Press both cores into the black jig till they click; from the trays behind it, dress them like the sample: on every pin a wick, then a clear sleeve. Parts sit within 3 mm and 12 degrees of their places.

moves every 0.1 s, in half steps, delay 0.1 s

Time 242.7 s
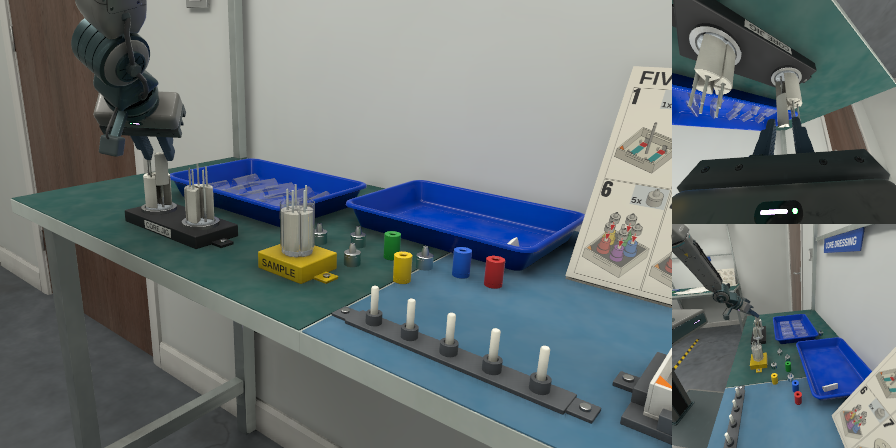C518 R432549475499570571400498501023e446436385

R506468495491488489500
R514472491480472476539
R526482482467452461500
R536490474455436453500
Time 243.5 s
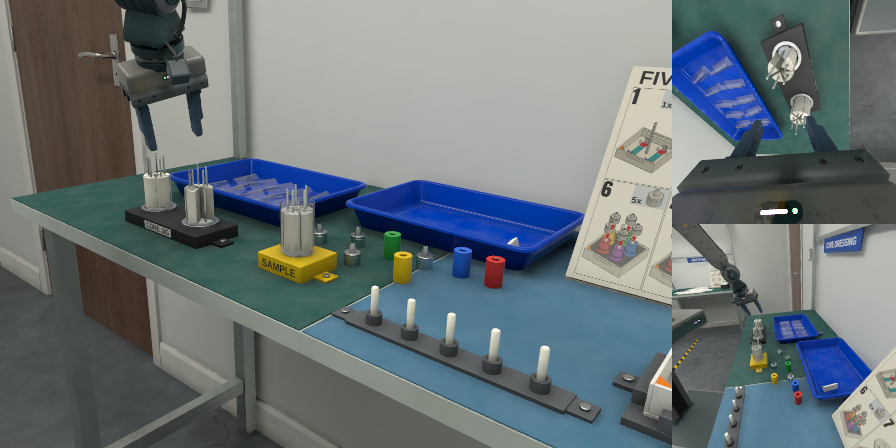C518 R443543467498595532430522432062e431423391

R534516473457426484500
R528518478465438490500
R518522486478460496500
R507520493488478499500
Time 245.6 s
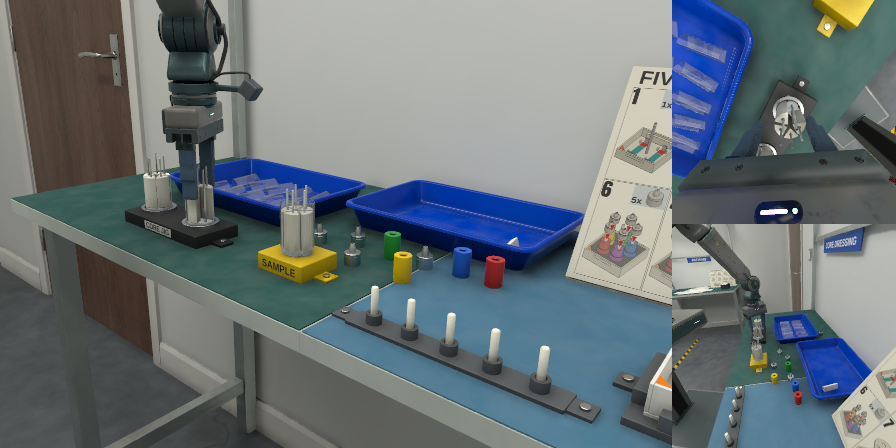C518 R450561462501600499494499400062e442438403

R494500501500472500500
R496500499500474500500
R497500500500484500500
R498500499
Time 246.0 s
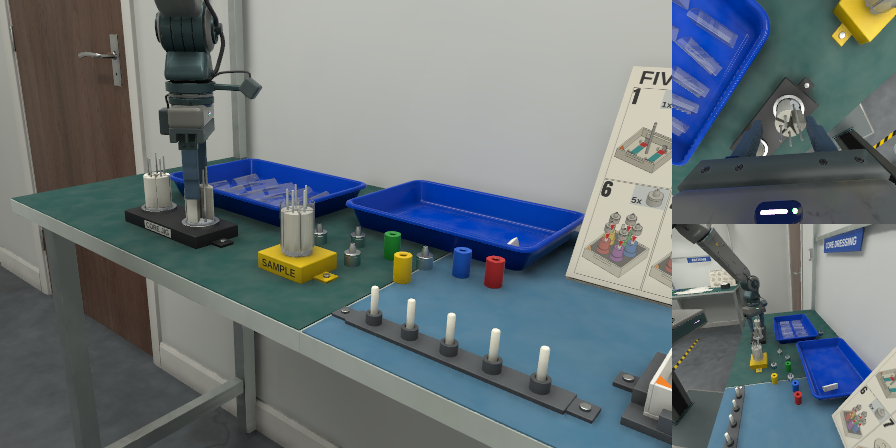C518 R449561462501600499511499401062e443439402

hold
R501498496
R501488496
R500476497
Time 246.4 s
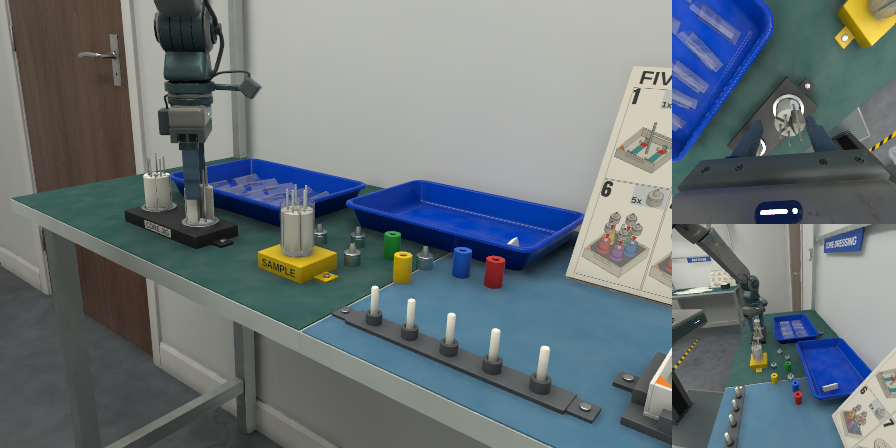C518 R449561461501600499511499401062e443438401

R498460499
R501450498500498500500
R500452500
R500462500
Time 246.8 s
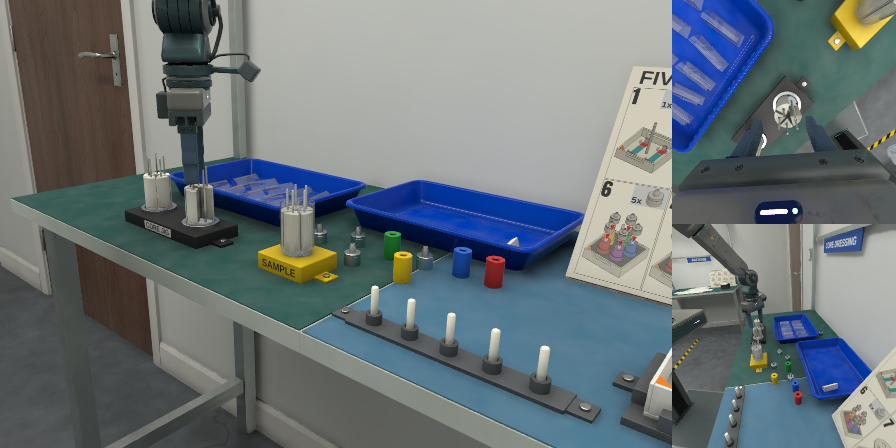C518 R449552461501600499512499401062e440433397

R500480500
R500492500
hold
R500500500
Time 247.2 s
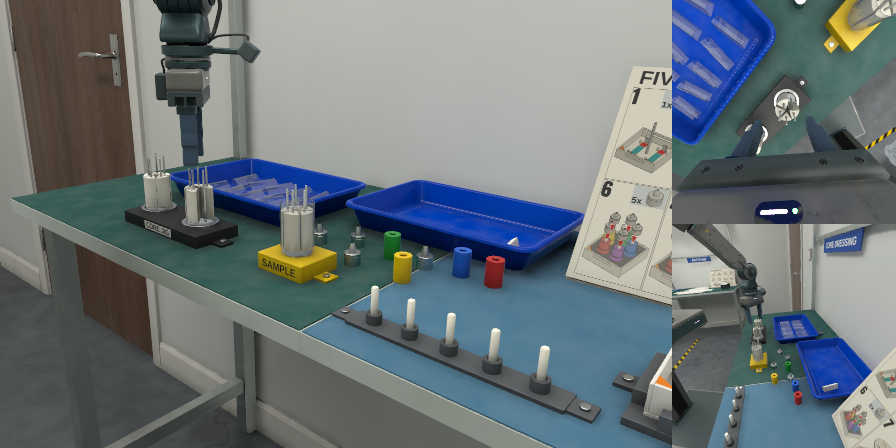C518 R449549461501600499512499401062e439432396

hold
hold
R508494499506498495500
R520488497514494491500
R545484493523488485500
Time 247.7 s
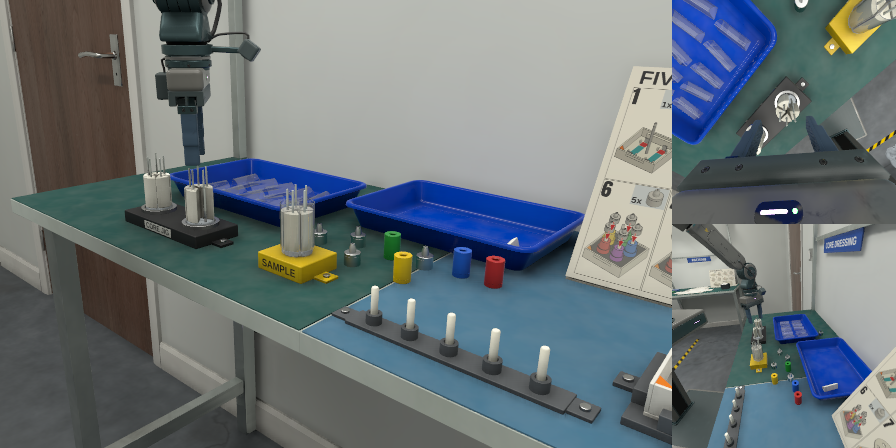C518 R451548461504600503514503401062e438430394

R571486490531482478468
R601490484537478470500
R619492482539476467500
R619494482533476467500
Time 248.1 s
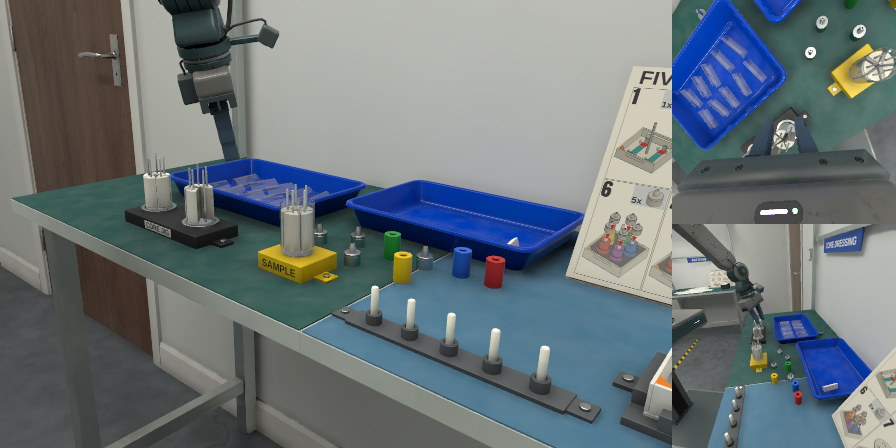C518 R469545458520594529531522407030e436426385

R613498483527480470500
R601502487520482475500
R595502488516484477500e492506551
R608504484514482478500e509520546
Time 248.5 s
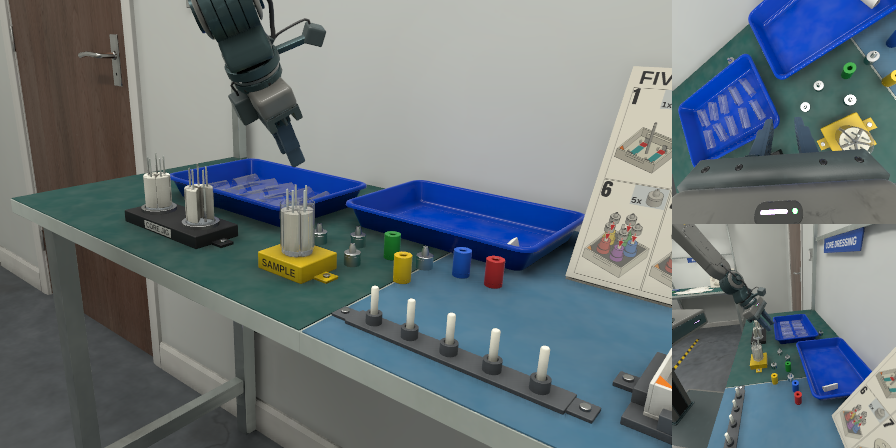C518 R493546454532582548549528418030e436427389

R624502486512482474500e534536522
R633510480508480476500e556554494
R640514478505480476500e563564484
R638518479502480477500e563572489
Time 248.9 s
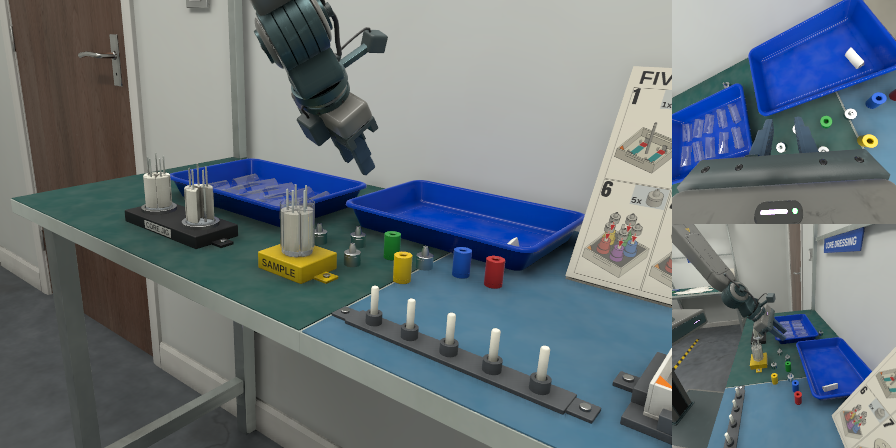C518 R517548450537575556564523427030e446437390

R637520481499482477500
R633524483497482480500
R628530484493484483500
R615536484492484484500
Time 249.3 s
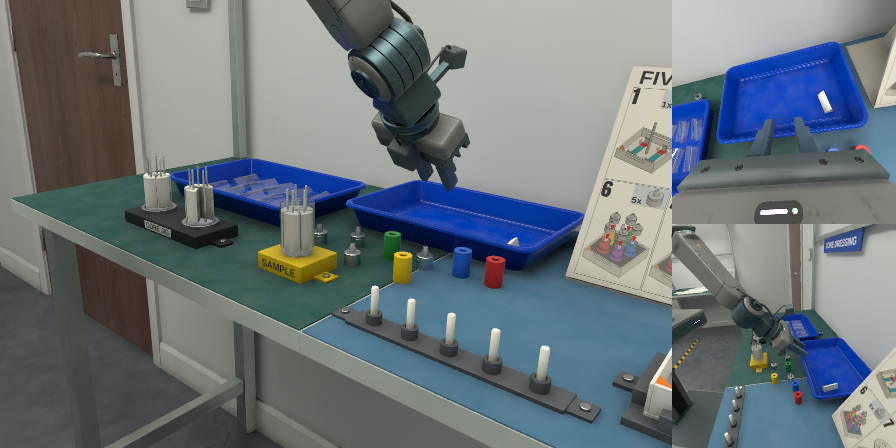C518 R547554446539571558577510437030e457454392

R602540485492486487500
R584548489493488490500
R564552494493490490500
R537546497
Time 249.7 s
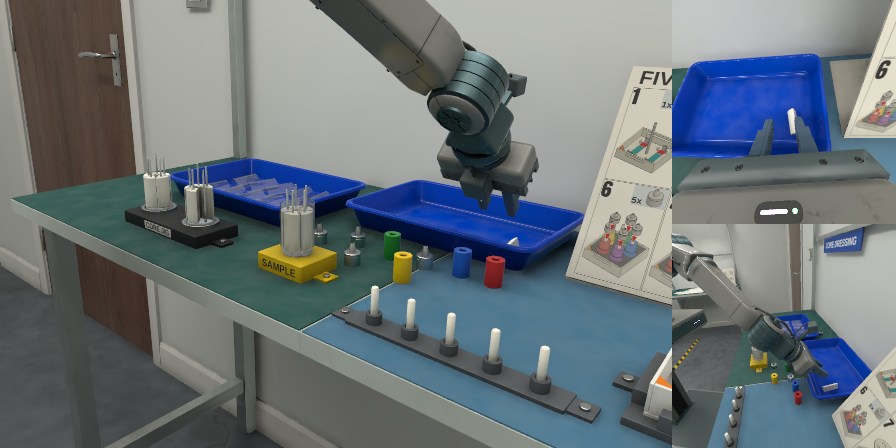C518 R561562444538572558582502443030e464475395

R517532497498498496500
R506516499
hold
hold
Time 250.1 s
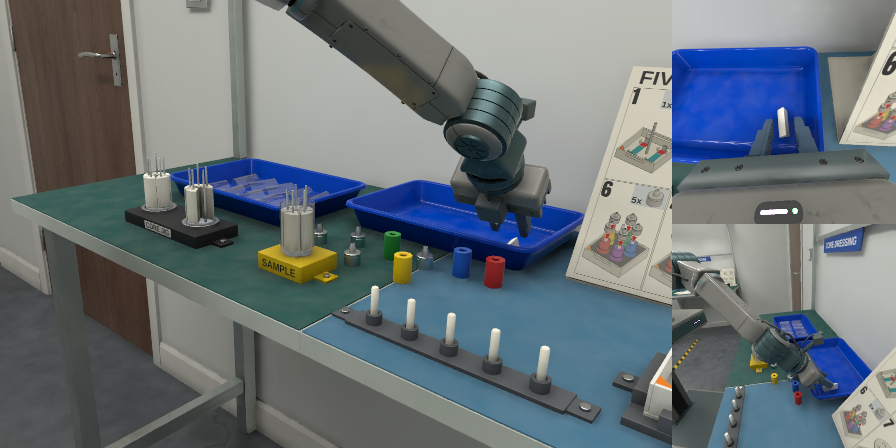C518 R563567443538572557583500444030e465481395

hold
R500500500
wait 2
R498510499500498500500
R498522499500496500500
R500532500
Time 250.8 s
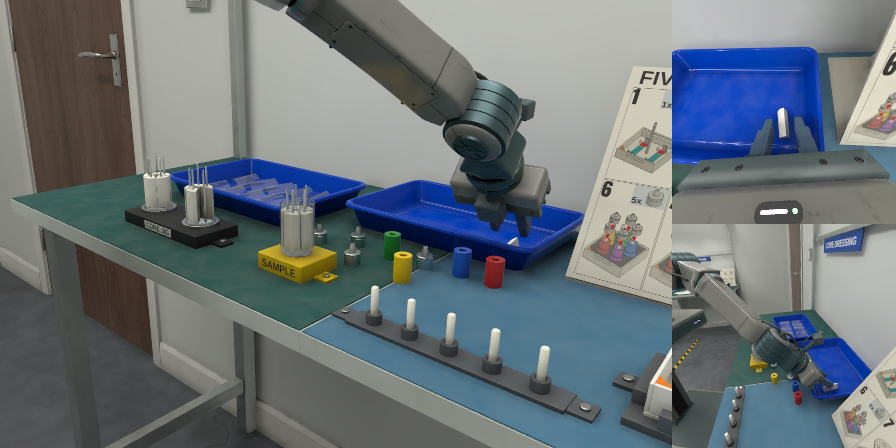C518 R563568443538572558584500445030e466483395

R500534503500498500492
R499530502
R500524500
R501514498
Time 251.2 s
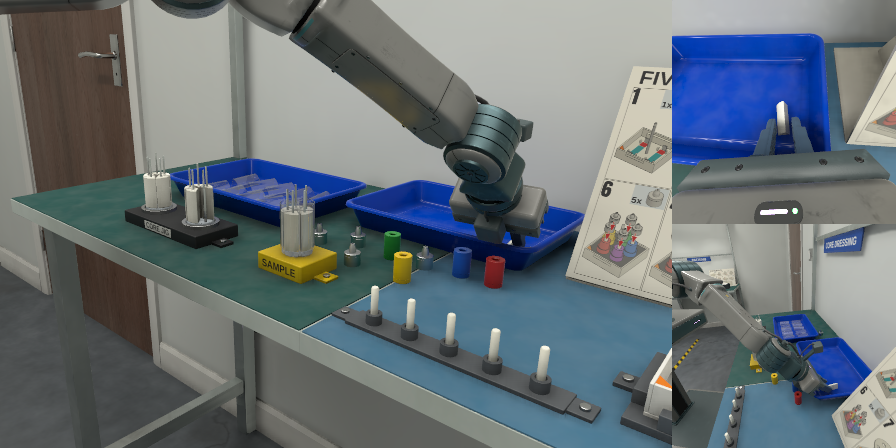C518 R563575443537572558584500446022e467488394

R500506500
R500504500
hold
R500504500500500500500
hold
